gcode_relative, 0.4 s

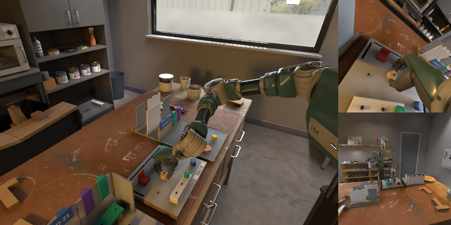R 536 -125 58, 0 0 -100, 77 -64 0, 23, tips 15 28 124, 24 66 125, 7 65 125, -10 42 56, -22 42 51. Base. Camera 535 458 656, -2 -87 -49, -100 0 2

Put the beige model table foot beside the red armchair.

G91 G1 X1.5 Y-0.1 Z-4.9 A-0.8 B-1.2 C0.0 S7.6
